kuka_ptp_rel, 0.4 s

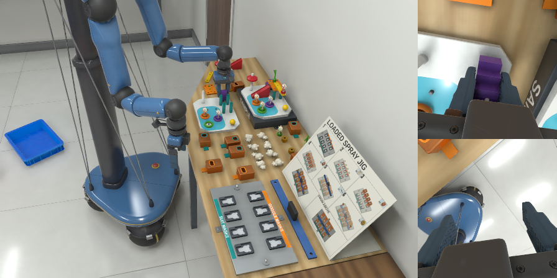R joints 31 2 110 0 -112 -28, 388 -402 903, 0 0 -100, -5 -100 0, 94. L joints -11 9 94 0 -102 122, 483 137 856, 0 0 -100, 94 35 0, 33. Torso joints 736. Base. Camera 680 -1437 1894, -13 75 -64, 98 18 1

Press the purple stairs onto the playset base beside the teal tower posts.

L: PTP_REL {A1 0.09, A2 -0.11, A3 -1.52, A4 0.00, A5 1.61, A6 0.82}
L: GRIP(23.2)
